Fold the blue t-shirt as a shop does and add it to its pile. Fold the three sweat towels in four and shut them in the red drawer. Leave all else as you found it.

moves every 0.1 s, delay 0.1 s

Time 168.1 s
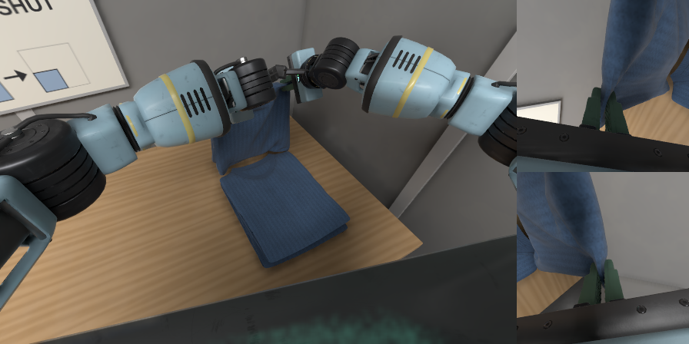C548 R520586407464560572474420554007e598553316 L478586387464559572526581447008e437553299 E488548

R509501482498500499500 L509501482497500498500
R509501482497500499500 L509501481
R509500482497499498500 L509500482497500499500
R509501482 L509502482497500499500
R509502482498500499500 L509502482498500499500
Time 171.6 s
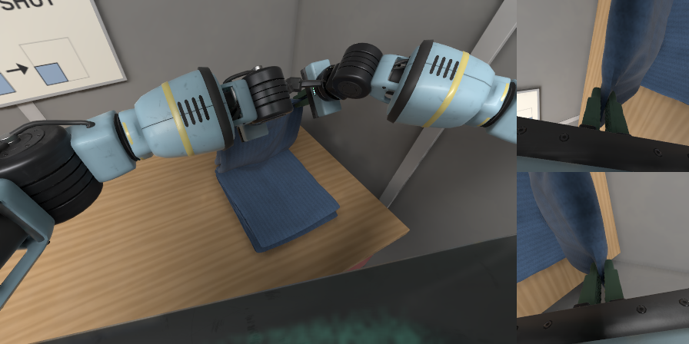C548 R526589394467568566470427561007e606552312 L485589373467568565531573439008e436555298 E488548

R492500515500499500500 L493500515 B484496499
R493500515 L493500515 B484496499
R493500514 L494500514 B484496500
R493499515 L493499514 B484496500
R492500515 L492499515 B484497499
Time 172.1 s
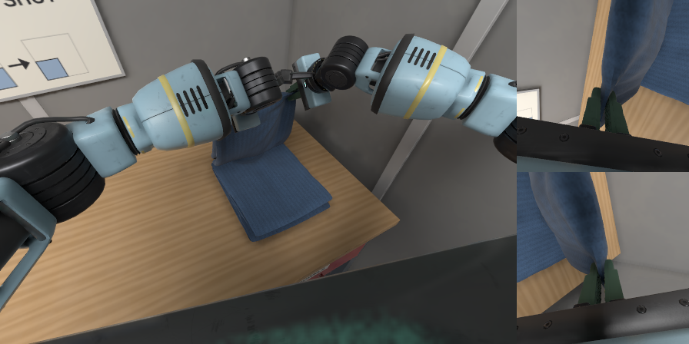C548 R522589402467568565469427561007e599552316 L481589381467568565531573439008e437555299 E488548

R493500514 L493499515 B484497499
R493500513 L493500513 B485497500
R494500512 L494500512 B486497500
R493500512 L494500512 B487497499
R494500512 L494500511 B488497499
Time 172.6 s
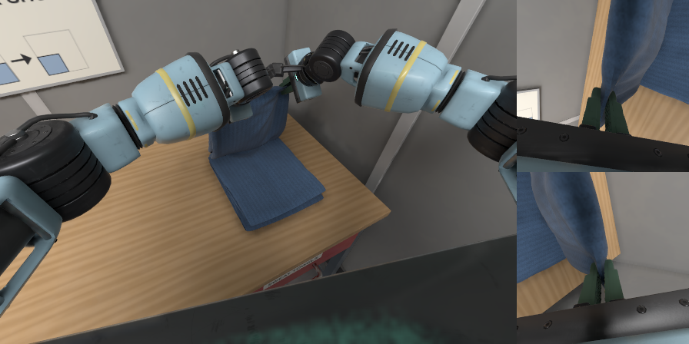C548 R518589410467568565469427561007e591552319 L477589389467568565531573439008e440554299 E488548

R495500511 L495500510 B489497500
R496500509 L496500509500499500500 B490498500
R496500508 L496500508 B491498500
R496500507 L496500507 B493498500
R497500505 L497500506 B494499500
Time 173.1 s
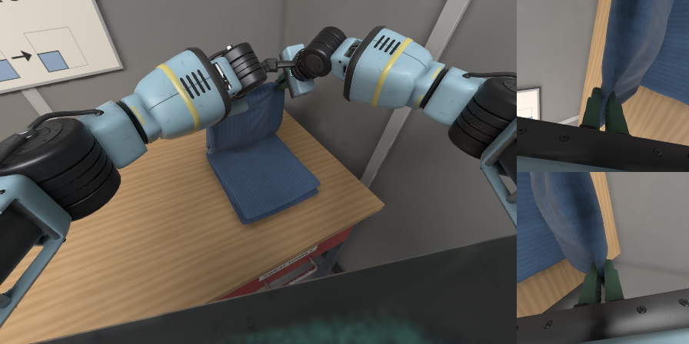C548 R516589415467568565469427561007e585553321 L475589394467568565531573439008e443554299 E488548

R498500504 L498500504 B495499500
R498500503 L498500502
L499499501
R500500501
hold
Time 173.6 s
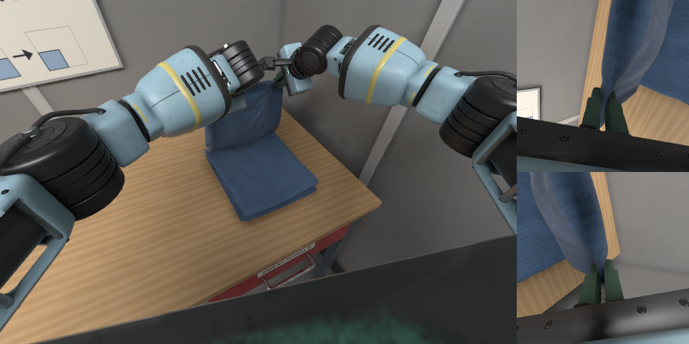C548 R515589417467568566469427560007e584553322 L474588396467568565531573439008e444553300 E488548

hold
hold
hold
hold
R502504496 L502504496
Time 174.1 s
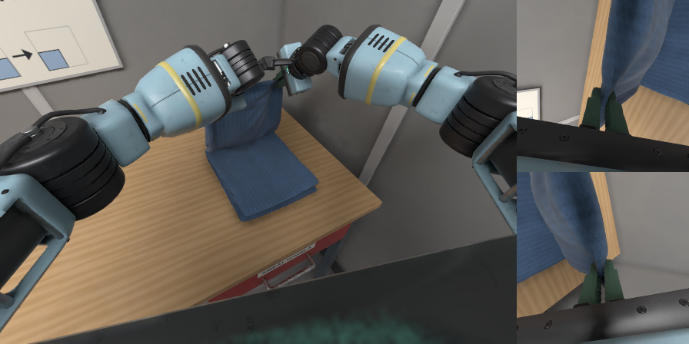C548 R515589416467568566469427560007e584553322 L474588396467568565531573439008e444553299 E488548

R505508492499500500500 L504508492
R507513487 L506512487499500500500
R509514483499500499500 L508515483498500499500
R509516482 L510517482
R510517482498500499500 L510517482
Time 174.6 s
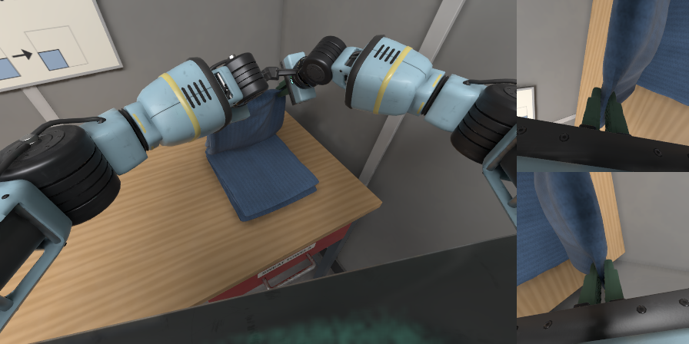C548 R518595410468569565469428561007e591556319 L477594389468570564532572438008e440558299 E488548

R510518482 L509517482498500500500
R509517482 L509518482
R509518483498500499500 L509518483498500499500
R509518483 L508519483
R508519483 L507519484499500499500
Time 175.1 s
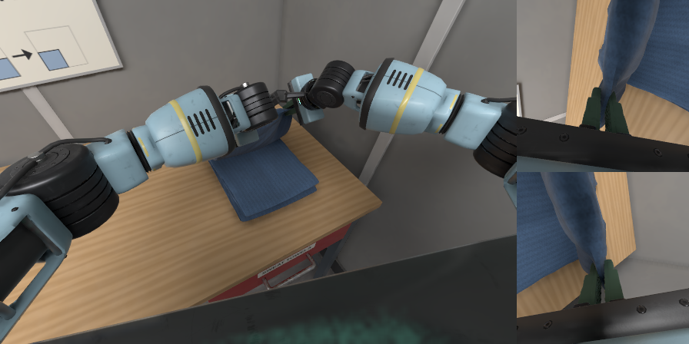C548 R523605401468571563468430563007e599559315 L482604380468571563532570437008e438564298 E488548

R508520484499500500500 L508520484
R508520484498500499500 L509519484498500499500
R508519485 L508520483e500509498
R508520485 L508520484
R508520484499500500500e510504493 L508520484499500499500
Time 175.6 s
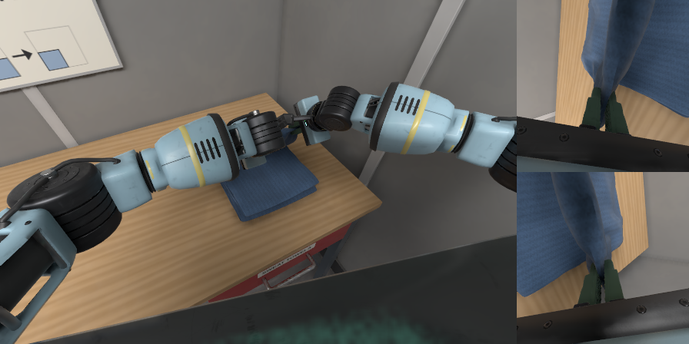C548 R528615392469573562467431565007e605564311 L486615371469572561533569435008e438570296 E488548

R508520484 L508520485
R508519486499500499500 L508520485499500499500
R507521486 L508521485498500500500
R507521486499500500500 L507521485
R507522485499500500500 L507521486
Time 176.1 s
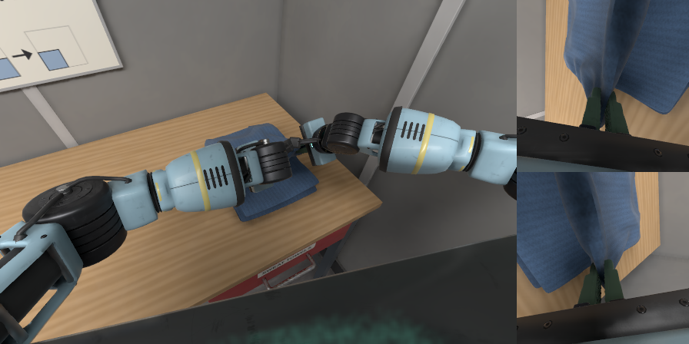C548 R532626384470574561467432566007e610568307 L490626363469574560533567434008e439577294 E488548

R507520486 L507520486499500499500
R506516489 L506516489
R504512492499500500500 L504512492
R502506496 L502506496
L501502498
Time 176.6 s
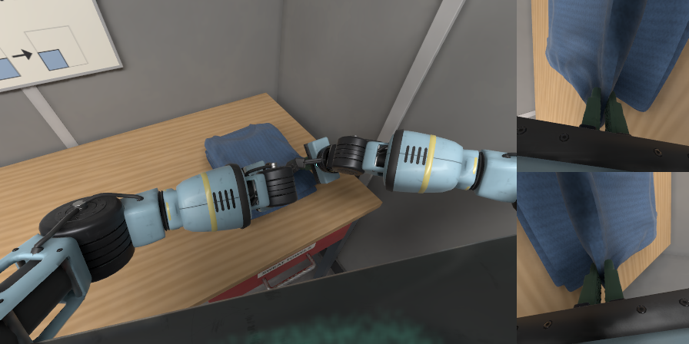C548 R534635378470574560467433566007e612571304 L493635357470574560534567434008e441582292 E488548

R500500500
hold
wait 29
R503506496501500500500 L503506496501500500500
R506511492503500501500 L506511492503500501500
R507514490503500502500 L507514490503500502500
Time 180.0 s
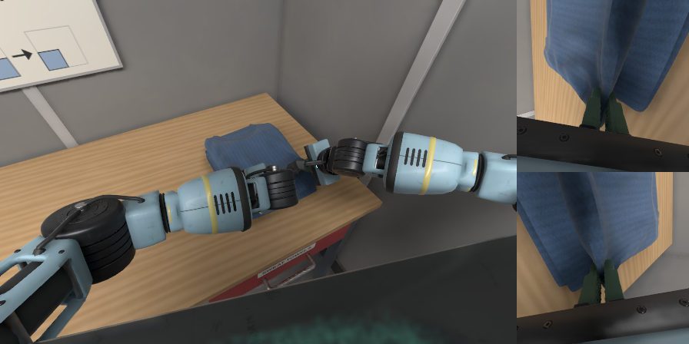C548 R535637377470574561467432566007e613572302 L494637356470574560533568434008e442584291 E488548

R507512491504500502500 L507512491503500502500
R506513492504500502500 L506514492504500502500e508505496
R505514492504500502500 L505514492504500502500
R505514493505500502500 L505514492504500502500
R505514493505500502500 L504514493504500502500
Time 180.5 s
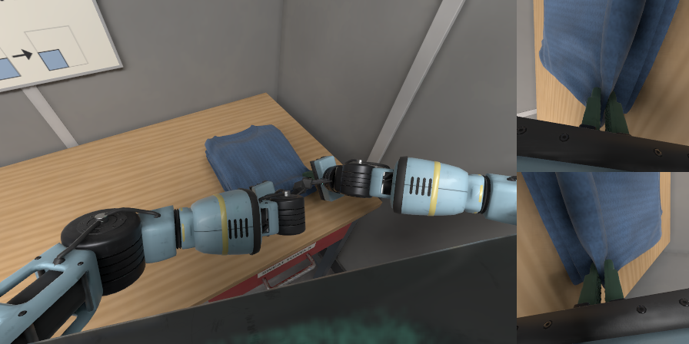C548 R538645372467567566469426560007e616578296 L497644352467567566531574440008e446587289 E488548

R503509496503500502500 L503508496
hold
L500501499500500500500
hold
hold
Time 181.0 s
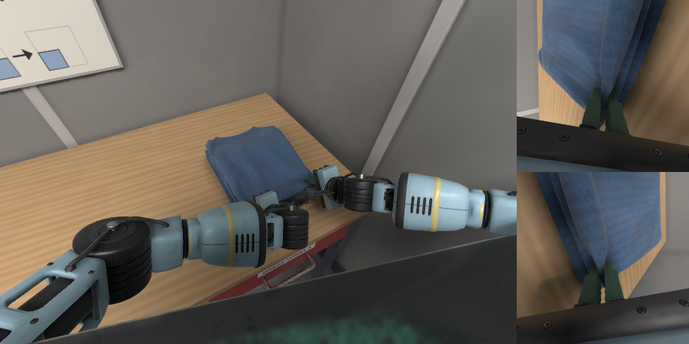C548 R539648371465564569471423557007e617581294 L498647350465564568529577443008e448589288 E488548

hold
hold
R500500500500500500505 L500500500500500500510
hold
R501500499500500500509 L501500500500500500505
hold
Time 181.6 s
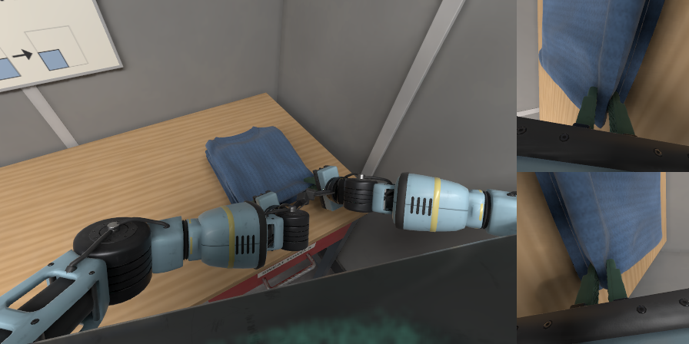C548 R539648371465564569471423557016e617581294 L498647350465564568529577443018e448589288 E488548

L500500500
hold
R500500500500500500508 L500500500500500500508
R500500499 L500499499
R501499497 L501499497500500500509
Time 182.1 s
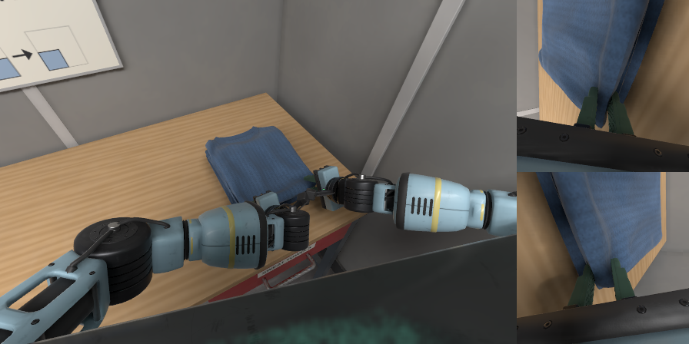C548 R539648370465564569471423557024e617580294 L498647350465564569529577443016e448589288 E488548

R503497494499500499500 L503497494499500499500
R505495491498500499500 L505495491498500499511
R506494489 L505494490
R505494489499500499504 L505494489499500500500
R505493490499500499500 L505493488499500499500
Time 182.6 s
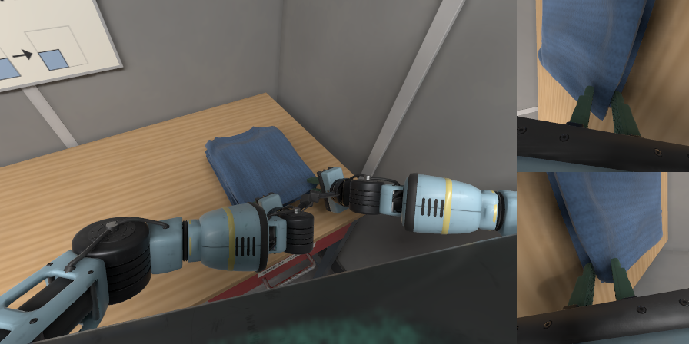C548 R542645366466566567470425559028e621578292 L500644345466566567529575441027e447589288 E488548

R505490490498500499504 L503490489497500498505
R505485491495500497500 L498485489494500497500
R504480493492500496504 L494480488492500497504
R503478493491500496500 L492478487492500496500
R503478492490500495504 L492477487491500496504e482490506
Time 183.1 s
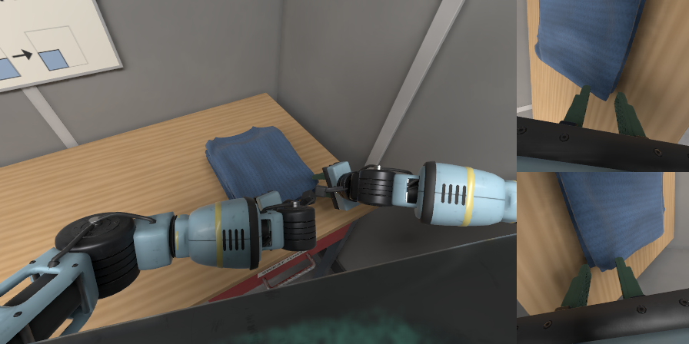C548 R544636361470574560467433566036e624570292 L499635338470574560533567434036e441587289 E488548

R504477493490500495500 L492477488491500496500
R503479494492499496500 L493480490492500496500
R501489496 L495489494
R500497499
L500500500
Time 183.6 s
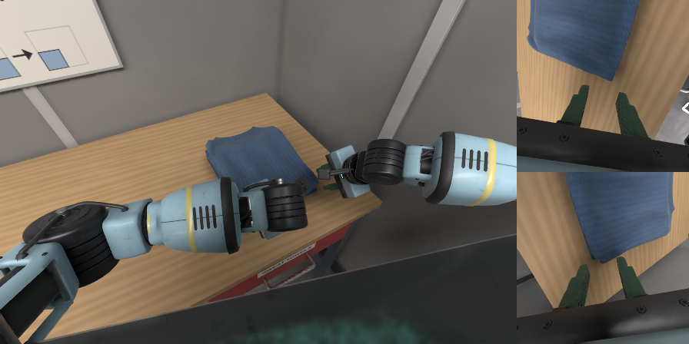C548 R545628358474582551463442573040e625564293 L496627334474582552537557427040e435584291 E488548

hold
hold
L493498498498497499503
L484496495497493497506
L474494493495490495500
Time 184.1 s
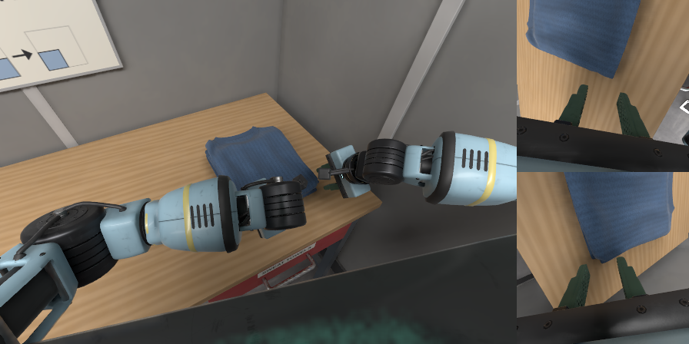C548 R545628359474582552463442573040e625564293 L493626333473583548541555428046e432584291 E488548

L468494491493488494504e472497498
L465492490493487494500e468487501
L465491490493486494504e467481501
L465491490493486494500e466479500
Re499496502 L465492490492486494504e466477498
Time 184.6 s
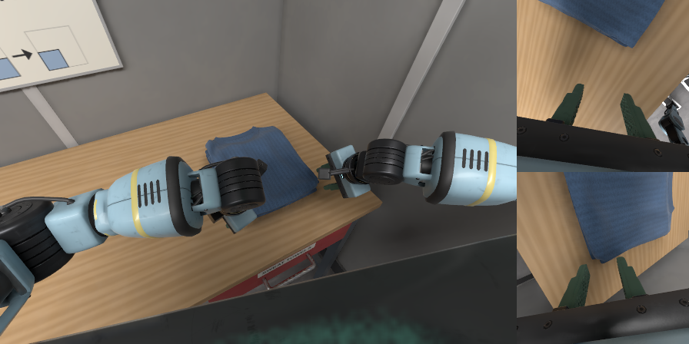C548 R545628359474581552463442573040e625564293 L475622328474591531564540434054e415578290 E488548

L465493489492486494500e465477496
L465492490493487494500e465476493
L463495489494487494500e464477489
L462495489495486494500e464482484
L461497489497485495500e465492479
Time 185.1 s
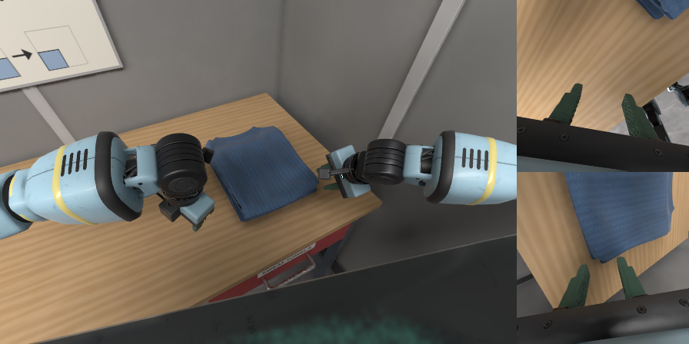C548 R545628359474581552463442573040e625563294 L455618322479597514583525449058e395566285 E488548

L461498490498485495503e466498476
L460500489499485495500
L459500489499486495500
R500499500 L459500489499486496500
L459500489499485496500
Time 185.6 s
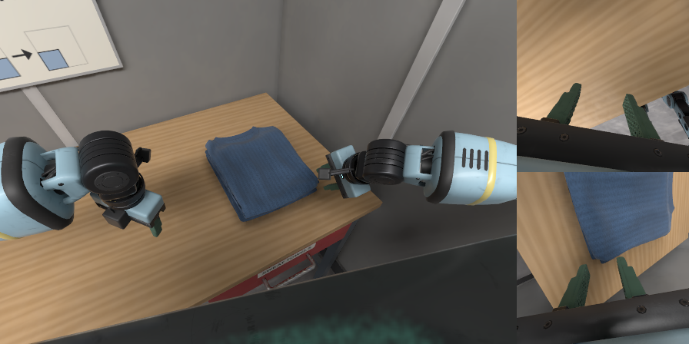C548 R545628359474582552463442573040e625563294 L433618316486599507595516474061e377565270 E488548

L459500489499485495500
L458500489498485495500
L458500490499486495500
L459500490499486495500
L459500489499485495500
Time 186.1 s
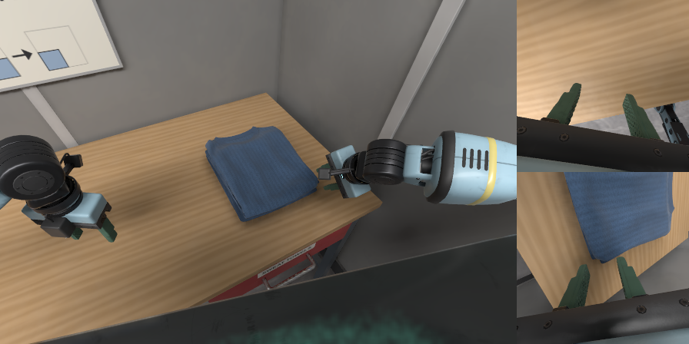C548 R545628359474582552463442573040e625563294 L410618310494600502600506501061e364563250 E488548

L460500490499486496500
L468500492499489497500
L477501494499492497500
L488500497500495499500
L496500499500498500500
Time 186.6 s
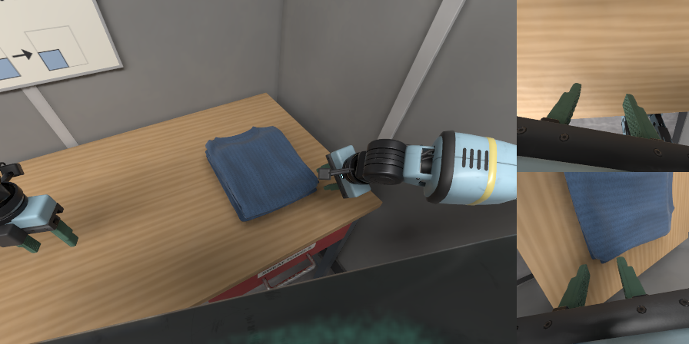C548 R546628359474582552463442573040e625563294 L395618307500600500598500520061e359560239 E488548

hold
hold
E500496
E500488
E500482
E500485
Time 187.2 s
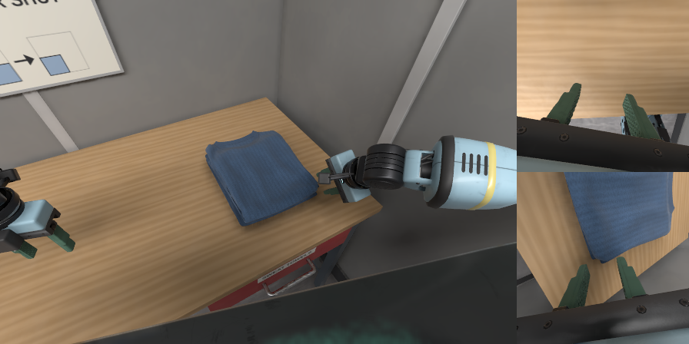C546 R545629358474582552463442573040e625564293 L395619306500600500598500520061e359561238 E488546

hold
hold
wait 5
B500501500
B500503501
L500500500 B500505501
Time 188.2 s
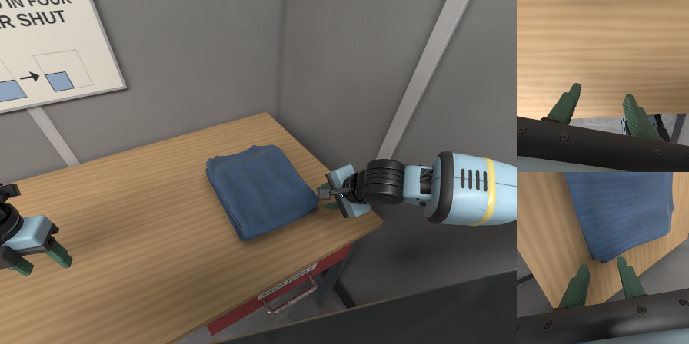C544 R545629358474582552463442573040e624565293 L395619306500600500598500520061e359562238 E488544

B500507501
B500508501
B499510502
B499513503
B500515503
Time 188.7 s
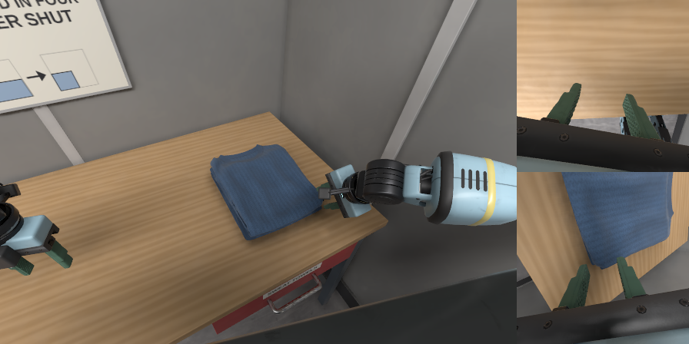C544 R545630358474582552463442573040e624565293 L395619306500600500598500520061e359562238 E488544

B500516503
B499518503
B499520504
B499521504
B499523504
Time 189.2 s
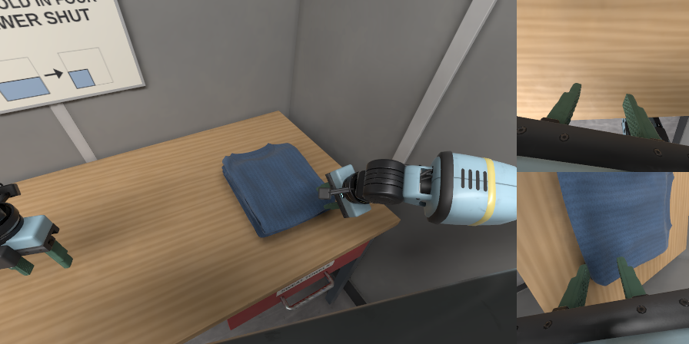C544 R545629358474582552463442573040e623565293 L395619306500600500598500520061e358562237 E488544

B499525505
B499526505
B499527505
B499529506
B499531506
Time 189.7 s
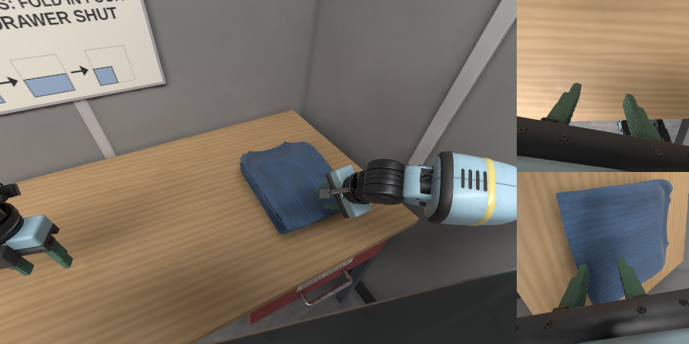C544 R545629358474582552463442573040e625565293 L395619306500600500598500520061e359562238 E488544

B499532506
B498533506
B498534507
B499535507
B499536507
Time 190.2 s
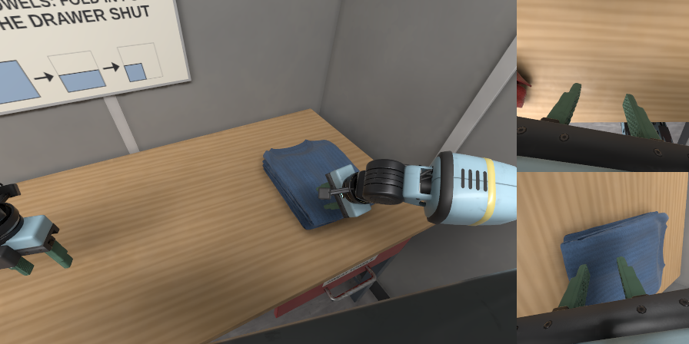C544 R545629358474582552463442573040e623565293 L395619306500600500598500520061e357562237 E488544

B498537507
B498538507
B498538507
B499539507
B499540508
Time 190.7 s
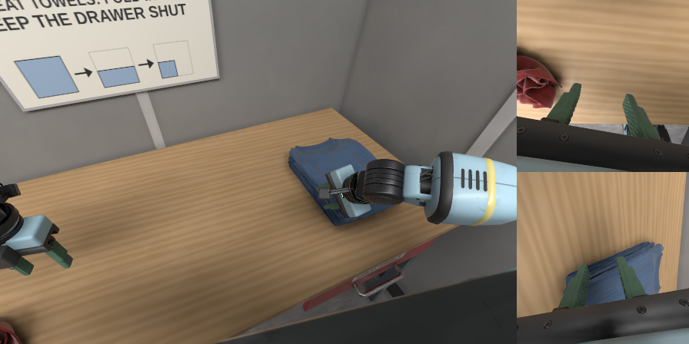C544 R545629358474582552463442573040e623565293 L395619306500600500598500520061e357562237 E488544

B498540508
B498540508
B498540508
B498541508
B498541507
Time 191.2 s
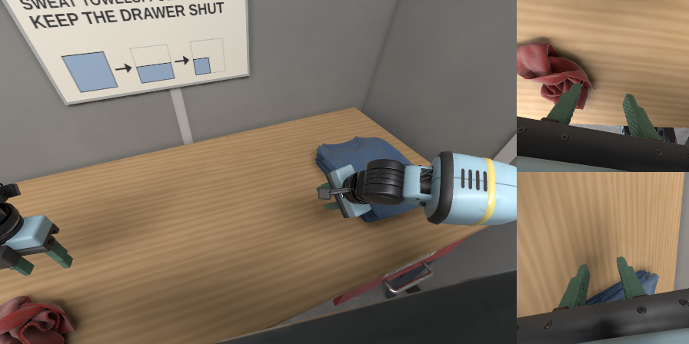C544 R545629358474582552463442573040e625565293 L395619306500600500598500520061e359562238 E488544

B499541507
B499540508
B498540508
B498540508
B498540508
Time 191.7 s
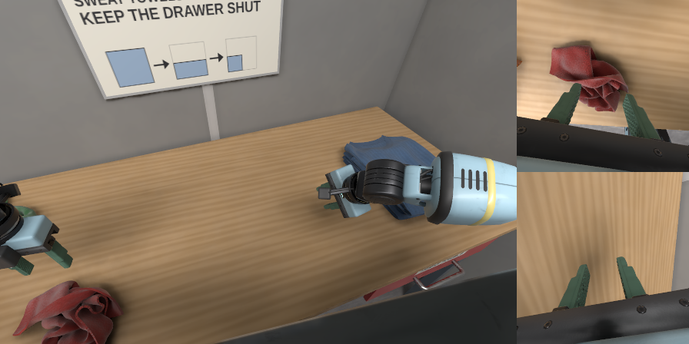C544 R545629358474582552463442573040e622565293 L395619306500600500598500520061e357562237 E488544

B498539507
B498538507
B499538507
B499537507
B499536507
